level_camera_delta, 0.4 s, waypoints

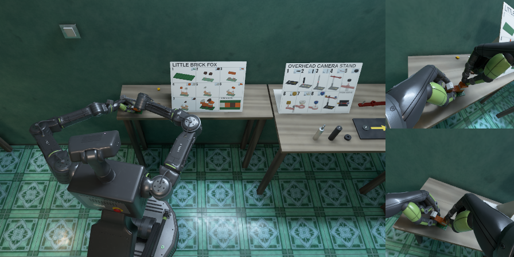R -313 1272 985, -30 95 7, 13 -3 99, 0, tips 10 42 123, 17 49 124, 7 44 66, -10 42 59, -22 41 54. L -349 1309 990, 77 64 -8, -13 4 -99, 3, tips 16 -34 124, 16 -60 125, 6 -45 63, -10 -43 56, -22 -42 50. Base. Camera 2108, 0 84 55, 100 0 0

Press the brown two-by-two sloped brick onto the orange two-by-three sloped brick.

R501498500500500500500t505506499i501493498m500500502r500499502l501499501 L500500500499501500497t502487496i501512496m500500500r500500500l500500500 B500499500
